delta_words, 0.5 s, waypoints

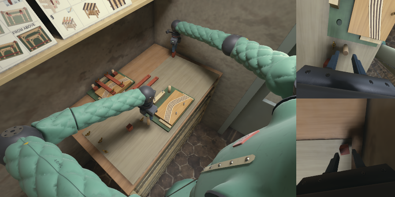R 188 823 1154, 0 100 0, 48 0 88, 40. L -42 797 469, 0 100 0, 76 0 -64, 40. Base. Camera 914, -4 80 60, 100 5 0

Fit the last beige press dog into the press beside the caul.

R up 1 near 1 tipaway 0 L left 1 down 42 near 2 tipaway 0
